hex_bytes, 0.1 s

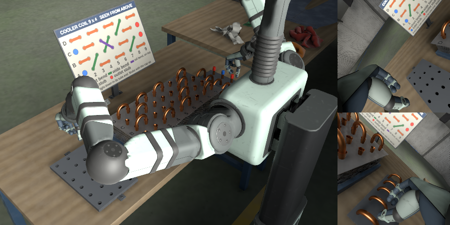R 282 846 1342, -9 99 -12, -75 1 66, 19, tips 13 3 105, 17 35 97, 4 35 94, -8 28 56. L -301 724 799, 0 100 -1, 74 -1 -67, 18, tips 13 -4 104, 16 -35 98, 4 -35 94, -8 -27 57. Base. Camera 1838, 0 63 78, 100 0 0

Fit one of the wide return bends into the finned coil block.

7C87E18B380182080AC348008008008008008008008008008008008008047FE7FF800800800C7E800800800800800800800800800800800800800800800
